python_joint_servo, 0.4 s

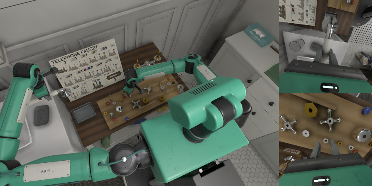R joints 69 12 -93 92 -111 83 -133, 509 51 70, -1 0 -100, -57 82 0, 35. L joints 101 79 -91 105 -86 99 -56, 506 499 343, 0 0 -100, -99 -13 0, 23. Torso joints 736. Base. Camera -6 270 1141, 41 -23 -88, -38 -92 7
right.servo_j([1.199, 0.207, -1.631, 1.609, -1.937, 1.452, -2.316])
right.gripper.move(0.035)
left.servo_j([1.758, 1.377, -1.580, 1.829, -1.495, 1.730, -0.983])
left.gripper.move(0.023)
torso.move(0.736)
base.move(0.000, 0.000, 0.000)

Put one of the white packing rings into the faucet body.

right.servo_j([1.192, 0.202, -1.635, 1.598, -1.946, 1.441, -2.316])
left.servo_j([1.759, 1.377, -1.579, 1.829, -1.493, 1.731, -0.983])
left.gripper.move(0.000)
